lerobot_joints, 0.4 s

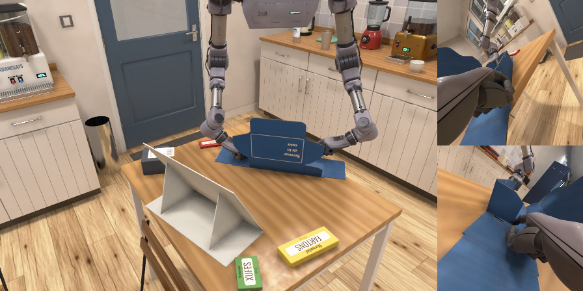R joints -28 5 85 65 -59 -107, 142 -144 -11, 5 22 -97, 29 93 22, 0, tips 33 78 95, 27 119 117, 5 40 64, -11 37 59, -27 36 54. L joints -20 17 76 77 -80 -123, 139 226 8, -3 -34 -94, 7 94 -34, 0, tips 33 -78 94, 26 -107 122, 5 -40 63, -11 -37 58, -27 -36 55. Torso joints 689. Base. Camera 1379 -162 810, -86 -6 -51, -5 100 -4
{"right_j1.pos": -28.2, "right_j2.pos": 4.9, "right_j3.pos": 85.0, "right_j4.pos": 65.1, "right_j5.pos": -58.6, "right_j6.pos": -107.4, "right_grip.pos": 0, "right_thumb_x.pos": 32.9, "right_thumb_y.pos": 78.2, "right_thumb_z.pos": 94.6, "right_index_x.pos": 27.4, "right_index_y.pos": 118.9, "right_index_z.pos": 117.0, "right_middle_x.pos": 5.0, "right_middle_y.pos": 40.3, "right_middle_z.pos": 64.2, "right_ring_x.pos": -11.2, "right_ring_y.pos": 37.4, "right_ring_z.pos": 59.1, "right_little_x.pos": -26.8, "right_little_y.pos": 35.9, "right_little_z.pos": 54.3, "left_j1.pos": -19.9, "left_j2.pos": 17.4, "left_j3.pos": 76.0, "left_j4.pos": 77.0, "left_j5.pos": -79.5, "left_j6.pos": -123.0, "left_grip.pos": 0, "left_thumb_x.pos": 32.7, "left_thumb_y.pos": -78.2, "left_thumb_z.pos": 94.3, "left_index_x.pos": 26.2, "left_index_y.pos": -107.3, "left_index_z.pos": 122.3, "left_middle_x.pos": 5.0, "left_middle_y.pos": -40.1, "left_middle_z.pos": 63.5, "left_ring_x.pos": -11.2, "left_ring_y.pos": -37.3, "left_ring_z.pos": 58.3, "left_little_x.pos": -26.9, "left_little_y.pos": -36.2, "left_little_z.pos": 54.5, "t1.pos": 688.7, "forward.pos": 0.0, "left.pos": 0.0, "turn_left.pos": 0.0}

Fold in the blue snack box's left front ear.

{"right_j1.pos": -28.4, "right_j2.pos": 4.2, "right_j3.pos": 85.1, "right_j4.pos": 62.3, "right_j5.pos": -58.0, "right_j6.pos": -106.6, "right_grip.pos": 0, "right_thumb_x.pos": 33.0, "right_thumb_y.pos": 78.4, "right_thumb_z.pos": 94.7, "right_index_x.pos": 25.9, "right_index_y.pos": 101.1, "right_index_z.pos": 124.5, "right_middle_x.pos": 5.0, "right_middle_y.pos": 40.0, "right_middle_z.pos": 64.5, "right_ring_x.pos": -11.1, "right_ring_y.pos": 36.9, "right_ring_z.pos": 59.6, "right_little_x.pos": -26.7, "right_little_y.pos": 35.9, "right_little_z.pos": 54.2, "left_j1.pos": -24.2, "left_j2.pos": 8.6, "left_j3.pos": 81.0, "left_j4.pos": 68.6, "left_j5.pos": -77.0, "left_j6.pos": -121.3, "left_grip.pos": 0, "left_thumb_x.pos": 32.7, "left_thumb_y.pos": -78.4, "left_thumb_z.pos": 94.9, "left_index_x.pos": 26.4, "left_index_y.pos": -109.8, "left_index_z.pos": 121.3, "left_middle_x.pos": 5.0, "left_middle_y.pos": -39.6, "left_middle_z.pos": 63.9, "left_ring_x.pos": -11.1, "left_ring_y.pos": -37.6, "left_ring_z.pos": 58.8, "left_little_x.pos": -26.6, "left_little_y.pos": -36.3, "left_little_z.pos": 54.5, "t1.pos": 688.2, "forward.pos": 0.0, "left.pos": -0.1, "turn_left.pos": 0.0}
